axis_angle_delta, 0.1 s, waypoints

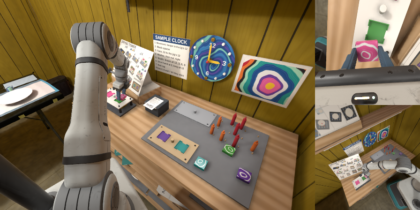R 387 553 125, -13 16 -98, 85 52 -3, 48. Camera 114 -206 660, 46 63 -63, 79 -61 -4

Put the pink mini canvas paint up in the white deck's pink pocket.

position: -0.5 3.1 0.1; rotation: 0.10 0.04 -0.99 3.5; gripper: 4.3
